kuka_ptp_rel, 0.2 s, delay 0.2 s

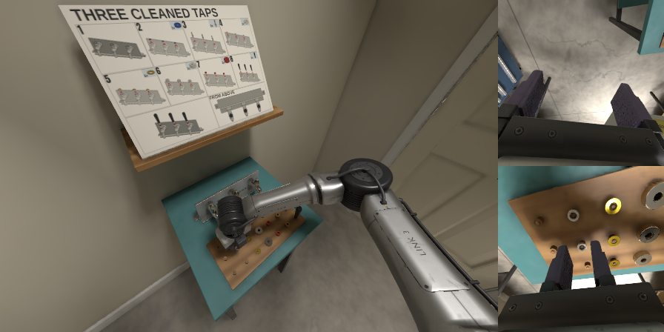R joints 89 25 -104 107 -95 76 -116, 465 -56 860, 0 0 -100, 31 -95 0, 28. L joints -6 122 28 121 127 -89 40, 356 353 1175, 0 0 -100, 0 -100 0, 94. Torso joints 351. Base. Head -19 44. Camera 238 -27 1424, 68 -23 -69, -32 -95 0

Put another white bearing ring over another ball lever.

R: PTP_REL {A1 -0.06, A2 0.01, A3 -0.03, A4 0.13, A5 -0.10, A6 -0.03, A7 0.14}
